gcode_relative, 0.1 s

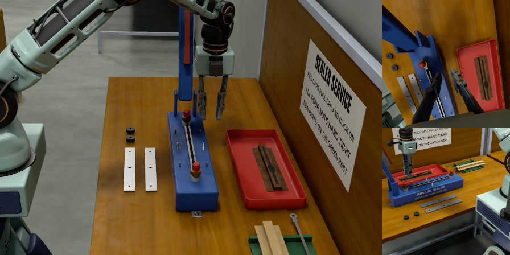R 524 303 124, 1 4 -100, 100 0 1, 29. Base. Camera 324 -1057 806, 9 88 -47, 100 -9 4

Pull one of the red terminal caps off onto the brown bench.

G91 G1 X-14.5 Y9.0 Z3.7 A0.3 B0.0 C0.0 S29.5
